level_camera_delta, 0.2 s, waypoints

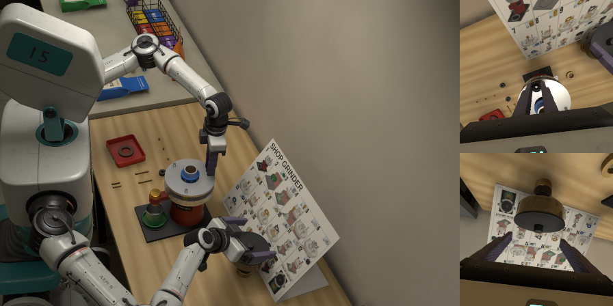R 232 1277 960, 69 53 49, -58 0 81, 128. L 83 1225 1179, 0 100 0, 19 0 -98, 23. Base. Camera 1434, 8 70 71, 99 -12 0

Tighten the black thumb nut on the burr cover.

R500500500500500501500 L500500500500558500477 B500500500
